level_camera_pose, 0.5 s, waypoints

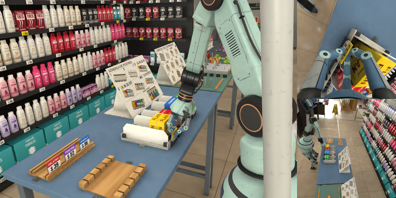R 93 508 953, -28 96 -5, -86 -24 44, 3, tips 0 -11 147, 7 6 146, -6 6 146. Base. Camera 565, -1 35 94, 100 3 0
R523627488472596495414476544003t500500500i500500500m500500500 B500500500

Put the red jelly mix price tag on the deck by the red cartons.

R523627488471596495414476544015t500495500i507501501m493502501
